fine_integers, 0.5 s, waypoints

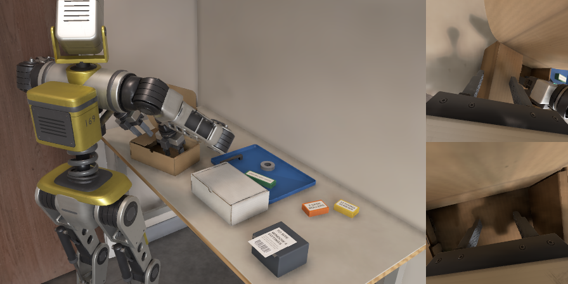R 386 -113 17, 25 -6 -97, -23 -97 0, 69. L 397 30 85, 38 -46 -81, -21 -89 41, 56. Base. Camera -962 -825 865, 82 33 -46, 38 -93 1
38601,-11326,1673,30634,-3514,4041,6914,39664,3039,8516,26131,-1654,5869,5628,0,0,0

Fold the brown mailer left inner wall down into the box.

38581,-11449,105,30557,-3490,3882,7008,41408,2087,5517,28505,-2739,7039,5224,-2,0,0
